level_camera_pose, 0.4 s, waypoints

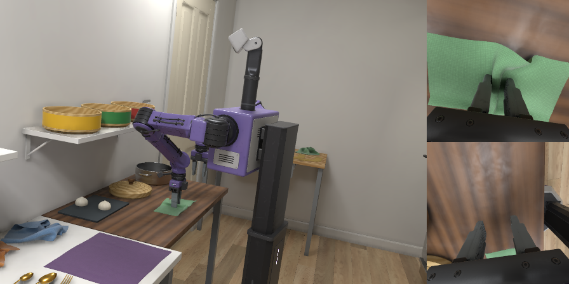R -15 551 2037, 0 100 0, 95 0 -30, 44. L -106 643 1791, 0 100 0, 28 0 96, 25. Base. Camera 1457, 2 18 98, 99 -11 0
R496638759500600500595500470044 L473661698500600500528500596025 B500500500

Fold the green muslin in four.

L473661698501600500528500596018
